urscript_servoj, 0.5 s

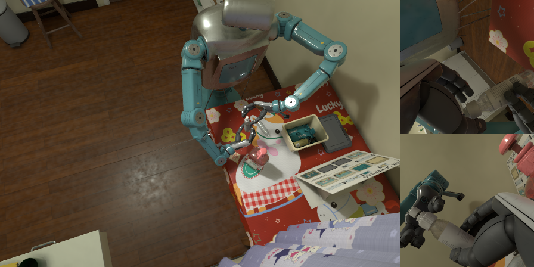R joints 78 23 -124 51 -146 -91 -54, 449 -71 844, -76 62 20, 65 73 22, 25, tips 16 25 124, 21 65 126, 4 66 125. L joints 116 23 -124 102 0 36 -7, 431 -71 905, 26 -86 -43, 96 19 20, 40, tips 15 -19 124, 21 -75 126, 4 -74 125. Torso joints 210. Base. Camera 834 -537 2061, -34 17 -93, 39 92 3
servoj([1.3574, 0.4044, -2.1616, 0.8922, -2.5548, -1.5828, -0.9379]) # right
rq_move(188) # right
set_thumb([0.016, 0.025, 0.124]) # right
set_index([0.021, 0.065, 0.126]) # right
set_middle([0.004, 0.066, 0.125]) # right
servoj([2.0253, 0.3945, -2.1557, 1.7716, 0.0071, 0.6364, -0.1156]) # left
rq_move(148) # left
set_thumb([0.015, -0.019, 0.124]) # left
set_index([0.021, -0.075, 0.126]) # left
set_middle([0.004, -0.074, 0.125]) # left
set_torso([0.210])
set_base([0.000, 0.000, 0.0000])

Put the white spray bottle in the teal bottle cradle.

rq_move(228) # right
set_thumb([0.018, 0.045, 0.119]) # right
set_index([0.020, 0.050, 0.121]) # right
set_middle([0.004, 0.061, 0.124]) # right
servoj([2.0165, 0.4534, -2.1357, 1.9381, 0.0343, 0.3392, -0.0979]) # left
